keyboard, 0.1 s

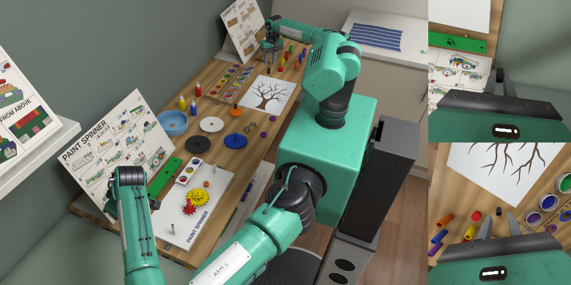R 287 975 1667, 0 100 0, -96 0 -28, 35. L -297 895 649, -35 92 17, -43 0 -90, 17. Base. Camera 1050, 0 68 73, 100 0 0

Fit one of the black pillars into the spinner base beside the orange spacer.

R> d1 f10 w2 L> x17
